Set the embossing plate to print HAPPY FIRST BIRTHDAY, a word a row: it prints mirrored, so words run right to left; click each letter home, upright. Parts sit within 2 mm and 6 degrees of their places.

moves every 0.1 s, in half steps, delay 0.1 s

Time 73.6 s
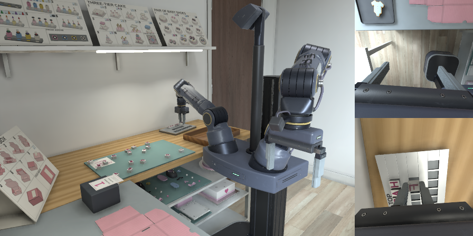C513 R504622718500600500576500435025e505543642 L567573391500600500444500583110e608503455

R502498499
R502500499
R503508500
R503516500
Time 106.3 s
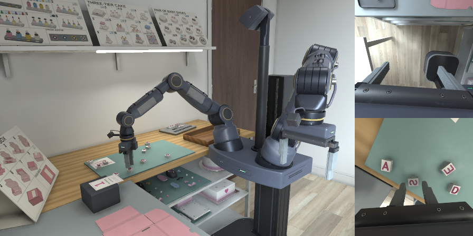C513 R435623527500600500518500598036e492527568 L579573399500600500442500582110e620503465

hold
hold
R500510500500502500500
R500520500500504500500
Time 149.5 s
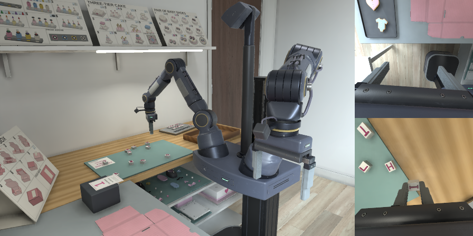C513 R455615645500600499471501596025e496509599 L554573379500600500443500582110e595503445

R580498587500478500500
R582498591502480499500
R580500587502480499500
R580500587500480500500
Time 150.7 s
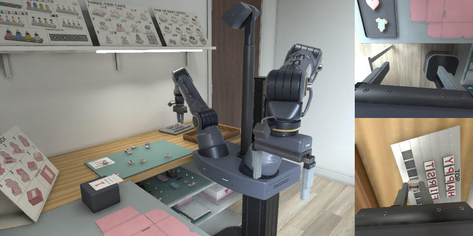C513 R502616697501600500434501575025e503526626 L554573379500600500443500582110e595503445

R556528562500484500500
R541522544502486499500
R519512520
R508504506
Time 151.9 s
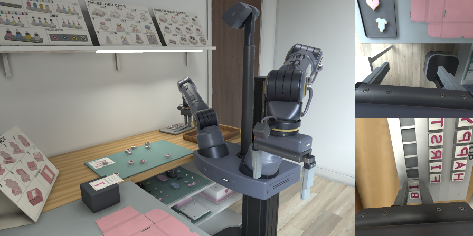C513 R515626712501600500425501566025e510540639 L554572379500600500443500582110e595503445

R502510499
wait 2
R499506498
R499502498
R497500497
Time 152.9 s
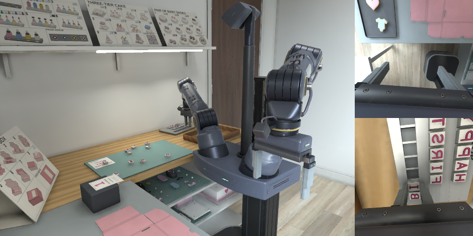C513 R515627712501600501425500566025e510540639 L554572379500600500443500582110e595503445

R500500503
R498502501
R499504498
R499504498
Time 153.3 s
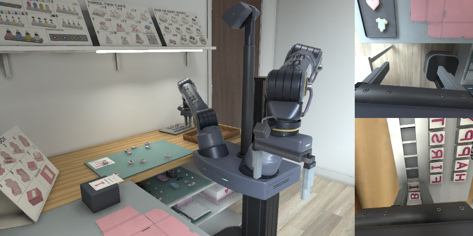C513 R515627712501600500425501566025e510541639 L554572379500600500443500582110e595503445

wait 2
R499508498
R499516498
R499520498
R499522498
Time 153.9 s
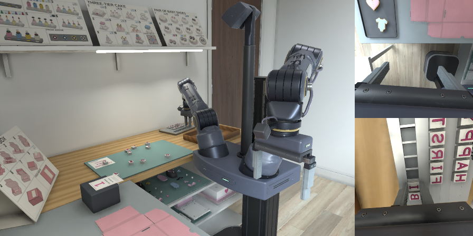C513 R515627712501600500425500566025e510541639 L554573379500600500443500582110e595503445

R499522498
R499520498
R499508498
R499496498
R499494498
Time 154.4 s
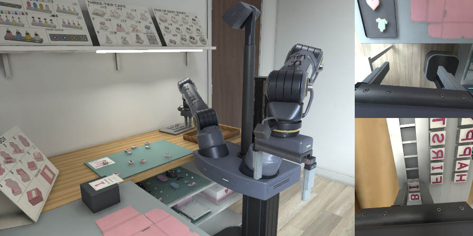C513 R515627712500600500425500566025e510541639 L554573379500600500443500582110e595503445

hold
hold
R499494498500500500511
hold
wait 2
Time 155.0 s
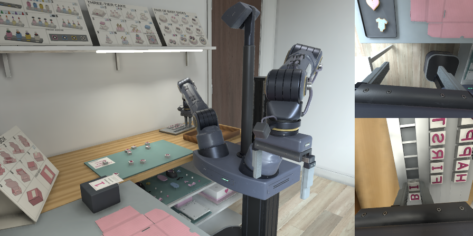C513 R515627712500600500425500566025e510540639 L554572379500600500443500582110e595503445

hold
hold
R503496500
R502478499
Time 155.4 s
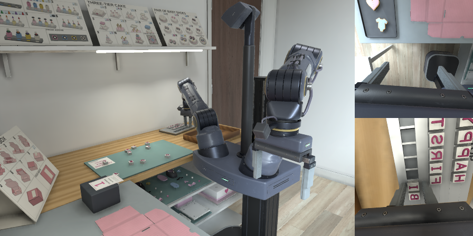C513 R515627712500600500425500566036e510540639 L554572379500600500443500582110e595503445

R498456494
R480444472500508500500
R461448449500516500500e469444453
R443464428500524500500e459438441
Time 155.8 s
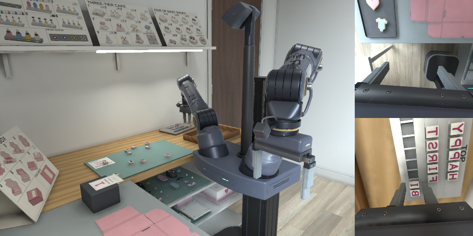C513 R512618708500600500427500568036e510535636 L554572379500600500443500582110e595503445

R434486417500528500500
R432498414498530501500
R430500412498532501500
R430498412499532498500
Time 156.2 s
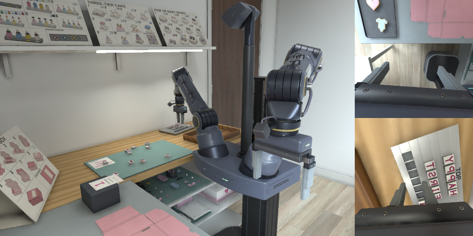C513 R496615689500600500445500584036e501520620 L554572379500600500443500582110e595503445

R432498414499532498500
R432500414498532501500
R432500414498532501500
R432498414500530500500
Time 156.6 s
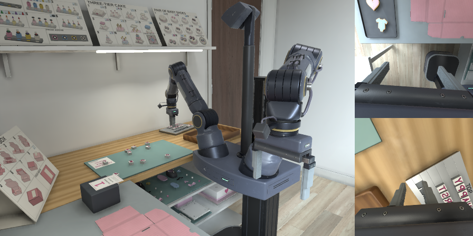C513 R484615673500600500463500593036e499515611 L554573379500600500443500582110e595503445

R429498413500530500500
R432500414500532500500
R430500412498532501500
R432498414498532501500
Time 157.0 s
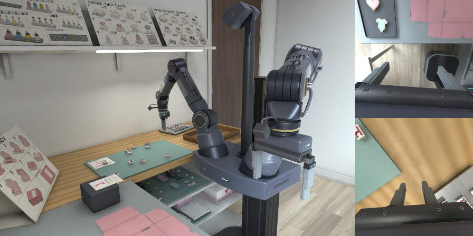C513 R469615655500600501485500599036e498509602 L554573379500600500443500582110e595503445

R432498414497532500500
R430500415500532500500
R430500415500532500500
R432498414498532501500
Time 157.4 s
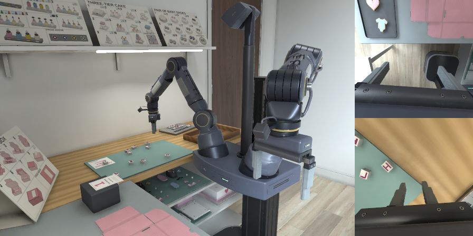C513 R452615635500600500510500599036e497507594 L554573379500600500443500582110e595503445

R433498415498532501500
R432500414498532501500
R432500414500532500500
R431502417500532500500
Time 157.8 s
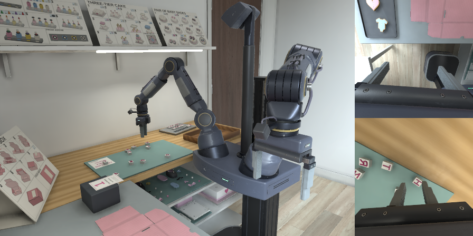C513 R439615619500600500530500595036e494507591 L554573379500600500443500582110e595503445

R433506415498532501500
R434518417498532501500
R439528423498532501500
R452532438500528500500
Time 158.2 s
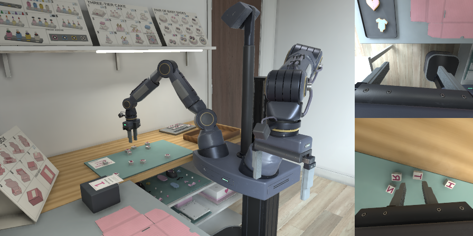C513 R424619599500600500553500585036e483512583 L554573379500600500443500582110e595503445

R466528458500520500500
R484514480498510501500
hold
hold
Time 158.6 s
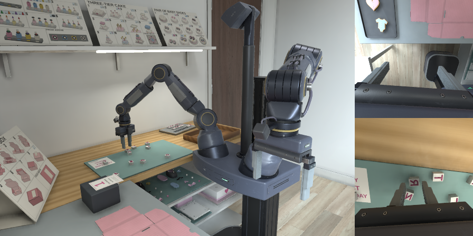C513 R419623593500600499561500579036e478515580 L554573379500600500443500582110e595503445

hold
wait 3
R503500503
hold
hold
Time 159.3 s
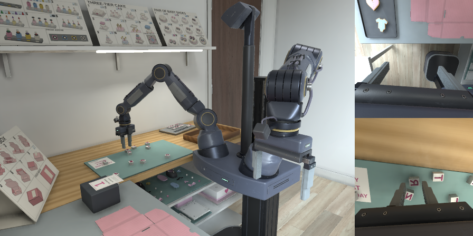C513 R419623594500600499561501579036e478515580 L554573379500600500443500582110e595503445

hold
R501508502
R501520502
R501526502
R501524502
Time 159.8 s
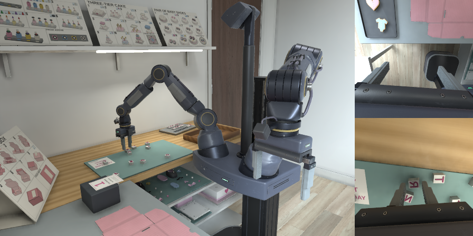C513 R419626594500600499561500579036e477516580 L554573379500600500443500582110e595503445

R501514502
hold
hold
R503498500500500500464
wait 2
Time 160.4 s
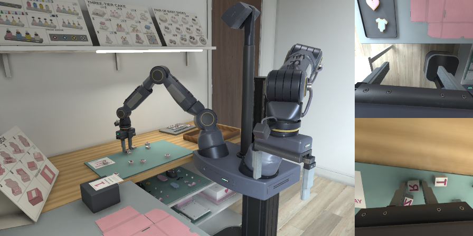C513 R419629594500600499561500579036e475517580 L554573379500600500443500582110e595503445

hold
hold
hold
R500494500
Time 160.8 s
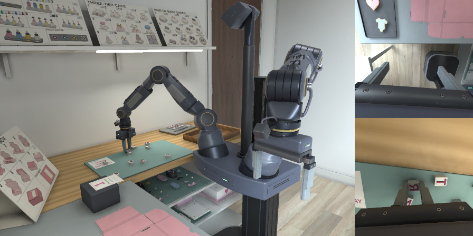C513 R419628594500600499561500579025e475517580 L554573379500600500443500582110e595503445

R500478500
R504456505
R519438523501492502500
R540436545500484500500
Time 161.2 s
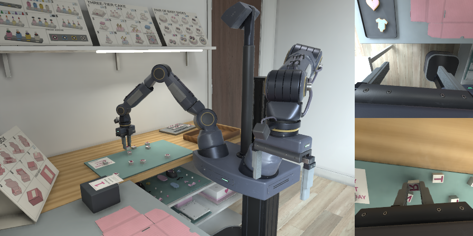C513 R419623595500600499561500579025e478515580 L554573379500600500443500582110e595503445

R559456568500474500500
R570484585500468500500
R574498590500466500500
R575500591502466499500
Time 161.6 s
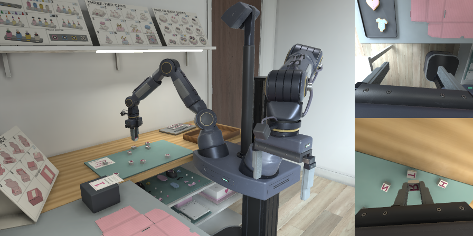C513 R433615612499600499541501591025e490508588 L554573379500600500443500582110e595503445

R575498591502466499500
R576498593500466500500
R575500591500466500500
R574500590500466500500
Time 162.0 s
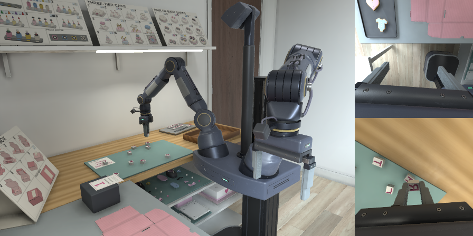C513 R447615628500600499521501598025e495507592 L554573379500600500443500582110e595503445

R574498590502466499500
R575498591502466499500
R575498591500466500500
R576500593500466500500
